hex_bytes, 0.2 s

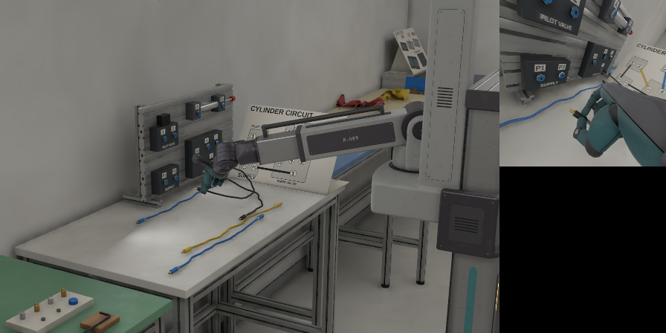R -153 742 2344, -37 92 15, 1 -16 99, 0, tips 19 39 104, 20 58 104, 7 32 69, -8 29 64, -17 31 56. Base. Camera 809, 0 27 96, 100 0 0

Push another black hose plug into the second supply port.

8178AB81372D74096DFFF800800800800800800800800800800800800800800800800800800
